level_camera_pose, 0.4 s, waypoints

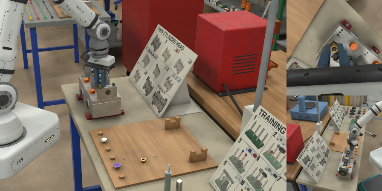R -153 722 1496, 0 100 0, -90 0 44, 17. Base. Camera 871, 1 46 89, 100 -2 0
R462681624500600500410500544017 B500500500

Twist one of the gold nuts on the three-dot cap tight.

R462681624500600500411500545027
